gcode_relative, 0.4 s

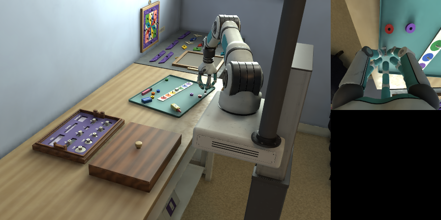R 338 -651 48, 0 0 -100, 52 -85 0, 21, tips 0 -18 146, 17 -6 146, 11 14 147, -11 15 146, -17 -5 146. Base. Camera -78 1132 866, 30 -83 -48, -93 -36 4

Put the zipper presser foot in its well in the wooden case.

G91 G1 X1.0 Y0.2 Z-8.8 A0.0 B0.0 C-0.8 S21.1
